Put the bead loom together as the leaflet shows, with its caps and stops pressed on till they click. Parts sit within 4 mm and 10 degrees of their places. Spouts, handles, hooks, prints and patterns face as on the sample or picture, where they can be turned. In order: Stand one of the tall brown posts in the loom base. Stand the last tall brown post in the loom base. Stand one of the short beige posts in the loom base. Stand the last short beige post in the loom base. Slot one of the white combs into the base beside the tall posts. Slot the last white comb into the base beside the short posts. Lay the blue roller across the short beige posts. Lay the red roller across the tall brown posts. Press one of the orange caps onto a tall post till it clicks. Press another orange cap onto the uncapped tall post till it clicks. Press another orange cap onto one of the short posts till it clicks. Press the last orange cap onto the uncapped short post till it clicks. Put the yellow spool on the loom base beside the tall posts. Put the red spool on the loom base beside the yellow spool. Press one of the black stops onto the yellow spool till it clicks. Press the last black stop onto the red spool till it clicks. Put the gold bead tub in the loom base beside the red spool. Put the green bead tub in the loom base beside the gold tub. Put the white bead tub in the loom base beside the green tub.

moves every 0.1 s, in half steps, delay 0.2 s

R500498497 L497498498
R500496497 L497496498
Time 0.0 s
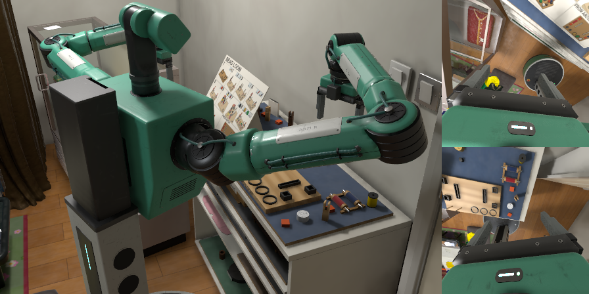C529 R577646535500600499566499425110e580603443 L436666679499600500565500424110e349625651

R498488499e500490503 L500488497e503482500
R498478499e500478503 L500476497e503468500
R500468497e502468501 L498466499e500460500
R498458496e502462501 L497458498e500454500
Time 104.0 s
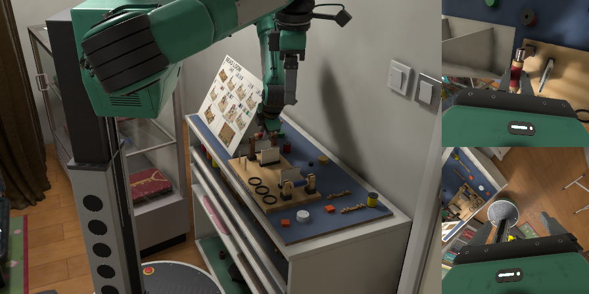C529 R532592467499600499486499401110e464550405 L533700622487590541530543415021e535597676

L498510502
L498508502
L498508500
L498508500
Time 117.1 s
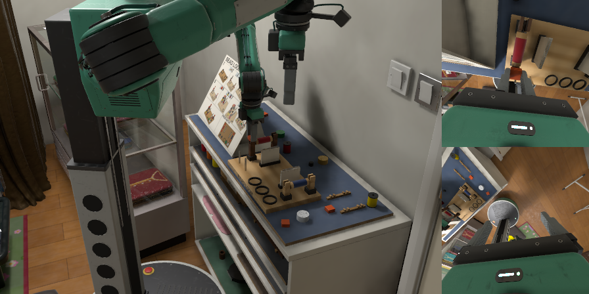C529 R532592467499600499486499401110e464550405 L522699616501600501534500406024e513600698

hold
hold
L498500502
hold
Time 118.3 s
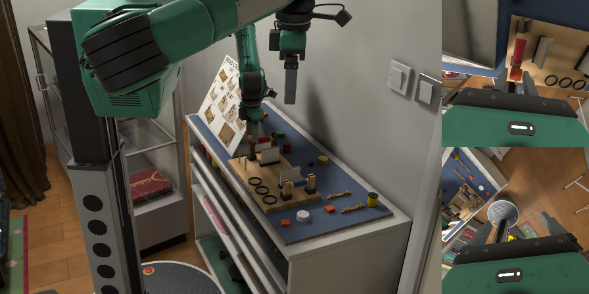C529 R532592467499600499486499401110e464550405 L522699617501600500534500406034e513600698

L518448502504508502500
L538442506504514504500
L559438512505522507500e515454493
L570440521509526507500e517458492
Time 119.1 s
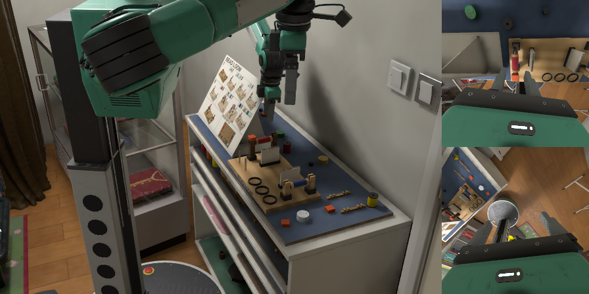C529 R532592467499600499486499401110e464550405 L539678622496600507512508401040e513587699

L529498595507532511500
L520508602505530513500e466496523
L512518604505528511500e466498521
L506524601505528509500e466502519
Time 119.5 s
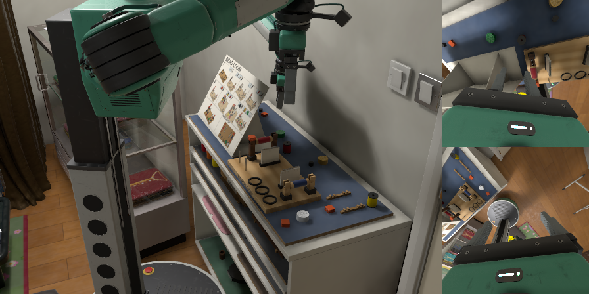C529 R532592467499600499486499401110e464550405 L549675639489598514487512402040e507585704

L498530600503528510500e468506517
L494536598503528510500
L490540598503528508500
L489542595503528508500
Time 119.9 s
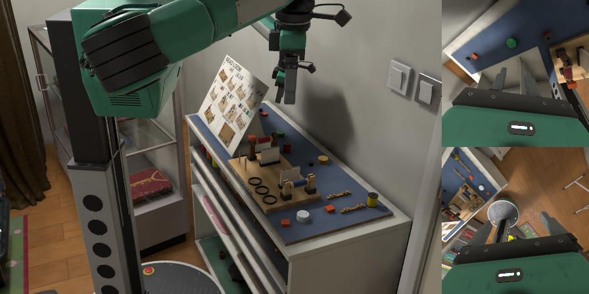C529 R532592467499600499486499401110e464550405 L551681662484597519465512407040e498585709

L485544593503526510500
L485546591501526510500
L485546591501528510500
L483548591501528510500
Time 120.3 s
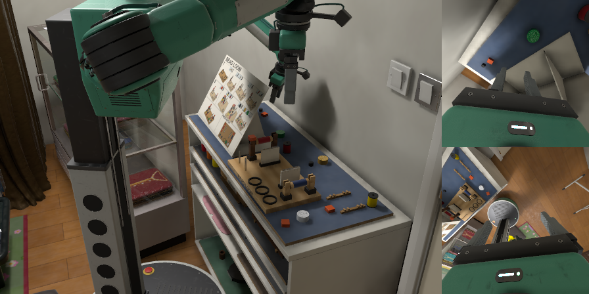C529 R532592467499600499486499401110e464550405 L549690684481595524446510416040e492587711

L481550589501526510500
L482550585501526510500
L484552581501524510500e507522495
L487546565501520508500
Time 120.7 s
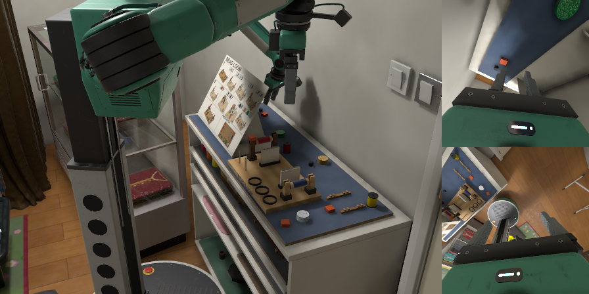C529 R532592467499600499486499401110e464550405 L546700702479594527431505428040e490590712

L489538545502514504500
L494528523502508502500
L495524508
L498516500
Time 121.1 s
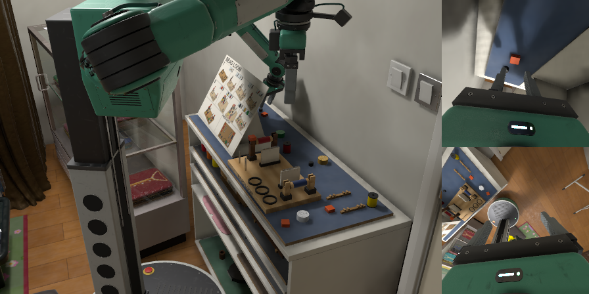C529 R532592468499600499486499401110e464550405 L543713719477592531419500441040e492594711

L498506498
hold
hold
hold
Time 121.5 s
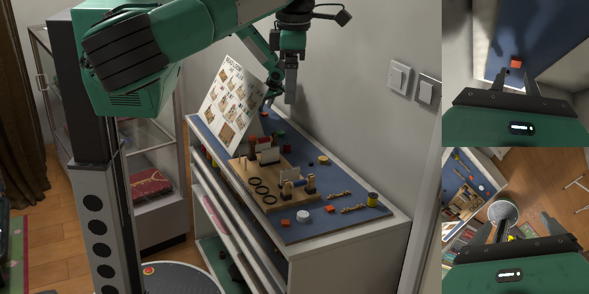C529 R532592467499600499486499401110e464550405 L542717720476592532419499442040e494596710

hold
hold
L498496498
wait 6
L498514500500502500500
L500528500
L500532500
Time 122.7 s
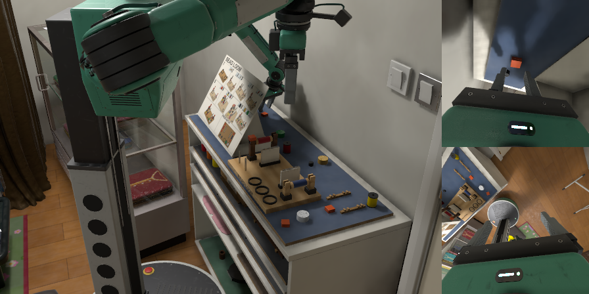C529 R532592467499600499486499401110e464550405 L542717720476592532419499442040e494596710

L498528498
L496516500
hold
hold
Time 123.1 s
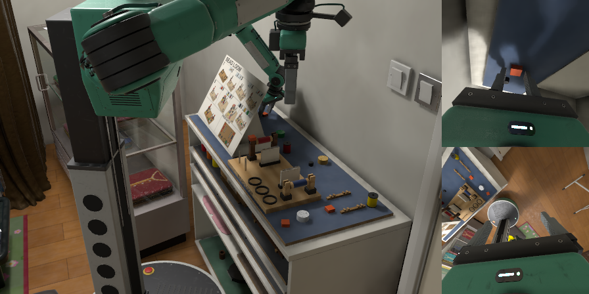C529 R532592467499600499486499401110e464550405 L543724720476592532418499443040e498600707

L498498498500500500474
hold
hold
hold
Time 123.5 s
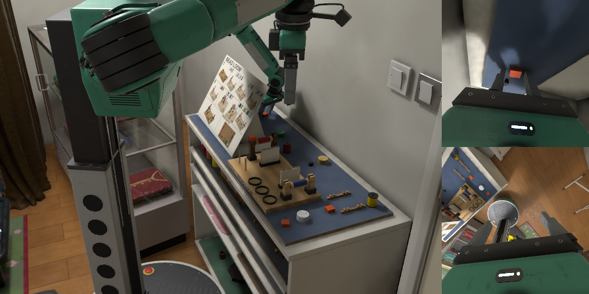C529 R532592467499600499486499401110e464550405 L543725720476592532418499442040e498600707

hold
hold
L498484498
L501472492
L505466474500502500500
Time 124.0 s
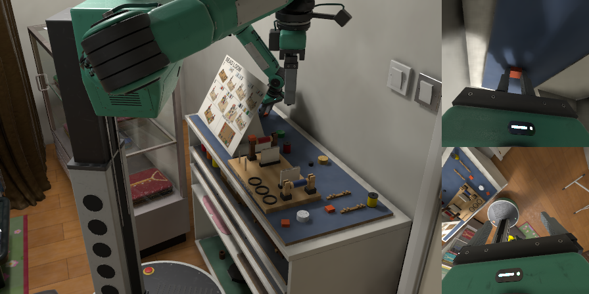C529 R532592467499600499486499401110e464550405 L543725720476592532418499443024e498600707

L507464452500504500500
L513462429500506500500e512484497
L519462409500506500500
L520464401500506500500
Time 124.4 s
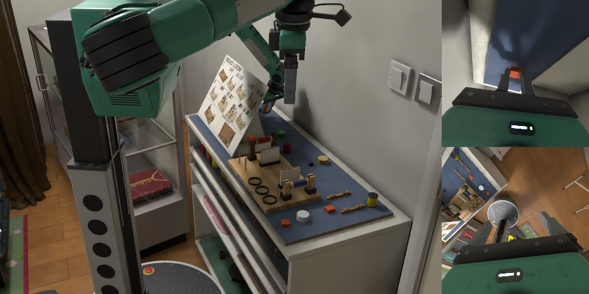C529 R532592467499600499486499401110e464550405 L544717712477592533417499444024e496597709

L520468399500504500500
L520470401500504498500
L520470401
L518470401502500498500e543500474
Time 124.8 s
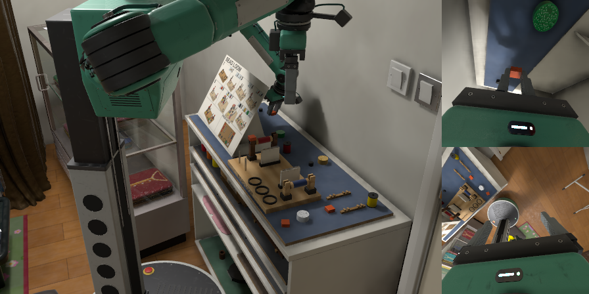C529 R532592467499600499486499401110e464550405 L549710691479592534415500448024e500595707

L518470399502500496500e549498469
L512470401500502498500e547498469
L506468400500506500500e545498468
L498464401500510500500
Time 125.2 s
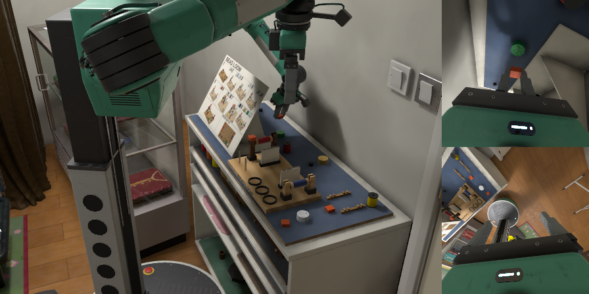C529 R532592467499600499486499401110e464550405 L553703669482592535414503449024e509595702

L490460402498512502500
L477460405498514504500
L471460409500514504500
L466462414500512504500e540492464
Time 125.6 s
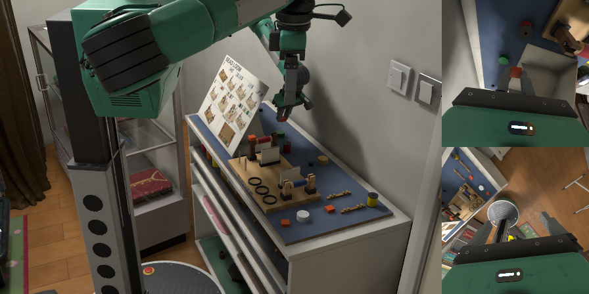C529 R532592467499600499486499401110e464550405 L552695647484592536410502456024e518595695

L464468422500512502500
L468482442
L476498461500504500500
L486512481
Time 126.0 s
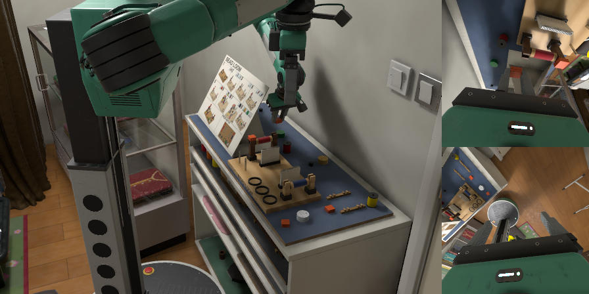C529 R532592467499600499486499401110e464550405 L545688629486592538406501465024e526594688

L494522495
L498526502
L498524500
L498514500
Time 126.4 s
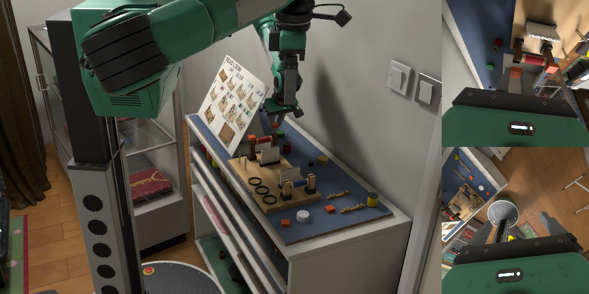C529 R532592467499600499486499401110e464550405 L543691625487591538406501466024e529596684

hold
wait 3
L498500502
hold
L498500502
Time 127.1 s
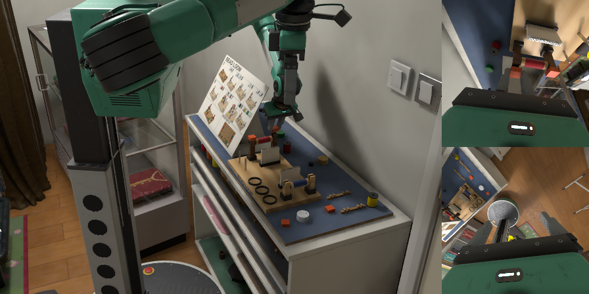C529 R532592467499600499486499401110e464550405 L543694625487592538406501466024e529598683

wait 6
L500502500500498502500
hold
L500502498500498502500
L500504498500498502500
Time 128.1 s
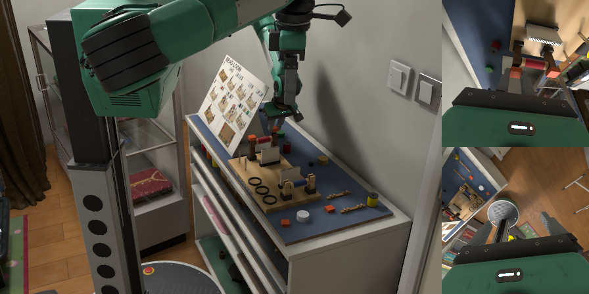C529 R532592467499600499486499401110e464550405 L543694626486591538406500465024e529598683

L500508500
L498510502
L498508502
L498508500
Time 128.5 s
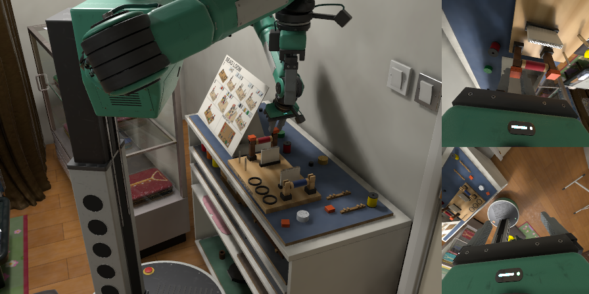C529 R532592467499600499486499401110e464550405 L543696625484591538407499464024e529599682

L498508500
L498510502
L500510502
L498512502
